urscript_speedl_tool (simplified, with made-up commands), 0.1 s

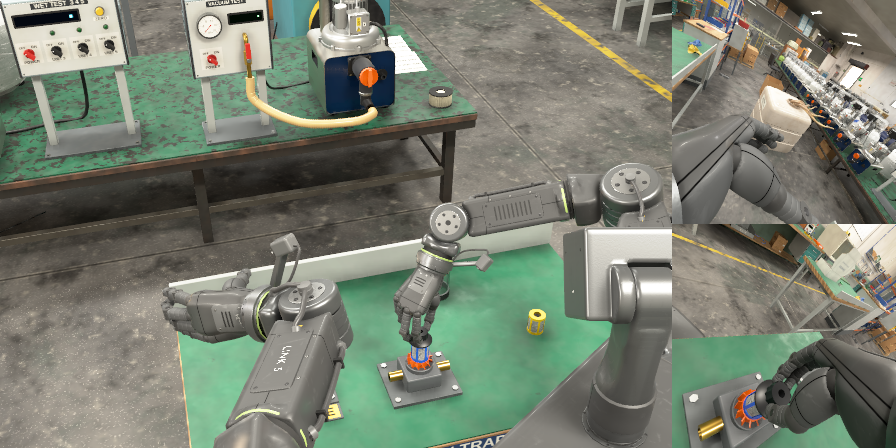R 119 937 999, 1 100 0, -66 1 -75, 20, tips 12 23 104, 21 55 105, 5 57 105, -8 34 54, -18 33 49. L -181 612 747, -27 34 90, 95 -8 32, 81, tips 13 10 103, 18 -89 104, 3 -89 105, -11 -90 102, -24 -88 86. Base. Camera 1058, -2 57 82, 100 3 0

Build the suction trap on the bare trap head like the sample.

right: speedl(in_tool([0.003, -0.002, 0.000, 0.01, 0.01, 1.71]), a=5)
right: rq_move(240)
right: set_thumb([0.000, 0.000, 0.000])
right: set_index([0.000, 0.004, -0.009])
right: set_middle([0.000, 0.000, 0.000])
right: set_ring([0.000, 0.000, 0.000])
right: set_little([0.001, 0.005, -0.010])
left: speedl(in_tool([0.000, 0.000, 0.000, 0.00, 0.00, 0.00]), a=5)
left: rq_move(0)
left: set_thumb([0.000, 0.000, 0.000])
left: set_index([0.000, 0.000, 0.000])
left: set_middle([0.000, 0.000, 0.000])
left: set_ring([0.000, 0.000, 0.000])
left: set_little([0.000, 0.000, 0.000])
set_base([0.000, 0.000, 0.00])
